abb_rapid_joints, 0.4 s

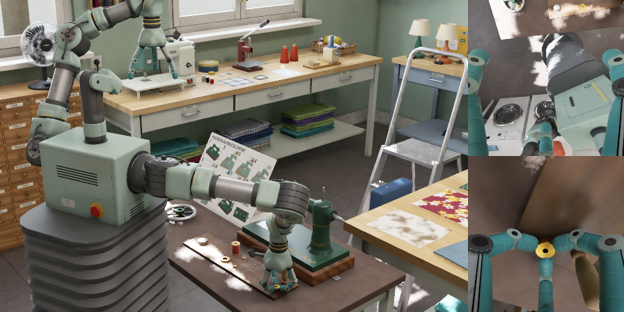R joints 83 82 -126 112 -126 60 -134, 301 -467 16, 0 0 -100, 91 -41 -1, 21, tips 0 -19 132, 16 9 132, -15 8 132. L joints 151 7 -107 63 -89 144 -89, 374 26 664, 0 0 -100, 0 -100 0, 142, tips 0 82 147, 71 -41 147, -71 -41 147. Torso joints 416. Base. Camera -1290 -1135 1150, 83 43 -36, 46 -89 0
T_ROB_R: MoveAbsJ [83.4,81.7,-126.0,112.4,-126.4,60.4,-134.0], vmax, fine, tool0;
T_ROB_R: g_MoveTo 20.5;
T_ROB_R: Set_thumb [0.0,-19.5,131.9];
T_ROB_R: Set_index [15.9,8.7,132.2];
T_ROB_R: Set_middle [-15.1,8.3,132.2];
T_ROB_L: MoveAbsJ [151.4,7.1,-107.3,63.2,-88.6,144.0,-89.2], vmax, fine, tool0;
T_ROB_L: g_MoveTo 142.1;
T_ROB_L: Set_thumb [0.0,82.0,146.6];
T_ROB_L: Set_index [71.1,-41.0,146.5];
T_ROB_L: Set_middle [-71.1,-41.0,146.5];
Set_torso [416.2];
Set_base [0.0,0.0,0.0];

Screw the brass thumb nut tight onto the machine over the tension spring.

T_ROB_R: MoveAbsJ [90.2,86.0,-121.3,119.5,-127.5,74.5,-136.3], vmax, fine, tool0;
T_ROB_R: g_MoveTo 5.6;
T_ROB_R: Set_thumb [0.0,-16.8,130.6];
T_ROB_R: Set_index [12.1,6.8,130.1];
T_ROB_R: Set_middle [-11.4,6.7,130.0];
T_ROB_L: MoveAbsJ [151.4,7.1,-107.3,63.3,-88.6,144.0,-89.2], vmax, fine, tool0;
Set_base [0.1,-0.2,0.0];
